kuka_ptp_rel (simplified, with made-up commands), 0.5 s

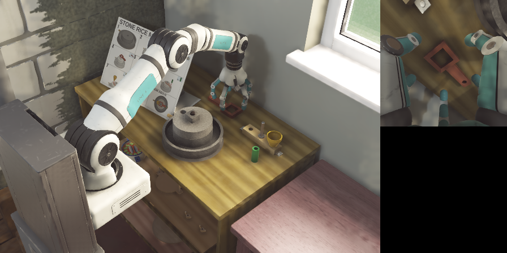R joints -9 61 57 0 62 -76, 755 108 73, -1 -1 -100, 8 100 -1, 118, tips 0 -69 147, 63 -21 147, 39 54 147, -39 54 147, -63 -20 147. Torso joints 682. Base. Camera -381 -832 1199, 53 54 -66, 72 -70 0

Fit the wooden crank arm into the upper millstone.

PTP_REL {A1 -0.21, A2 3.91, A3 -2.82, A4 -0.06, A5 -1.33, A6 -3.05}
GRIP(118.5)
